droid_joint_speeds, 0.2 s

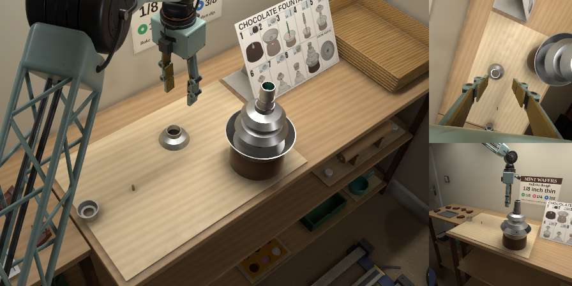R joints -23 50 72 -1 59 23, 902 364 231, 0 -1 -100, 0 -100 1, 73. Torso joints 224. Base. Camera 153 -297 1187, 52 37 -77, 62 -79 4

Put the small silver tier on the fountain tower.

[-0.07, 0.19, 0.11, 0.00, -0.30, 0.08, 0.58, 0.000, 0.000, 0.000, 0.00]
